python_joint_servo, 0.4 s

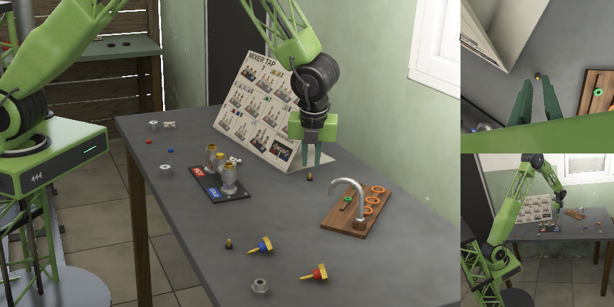R joints -13 41 104 19 37 -108, 814 221 40, -5 19 -98, 96 27 0, 18. Torso joints 563. Base. Camera 1212 -977 616, -42 81 -40, 89 46 0
arm.servo_j([-0.225, 0.709, 1.823, 0.331, 0.642, -1.884])
arm.gripper.move(0.018)
torso.move(0.563)
base.move(0.000, 0.000, 0.000)

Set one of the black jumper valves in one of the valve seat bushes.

arm.servo_j([-0.226, 0.723, 1.829, 0.340, 0.622, -1.895])
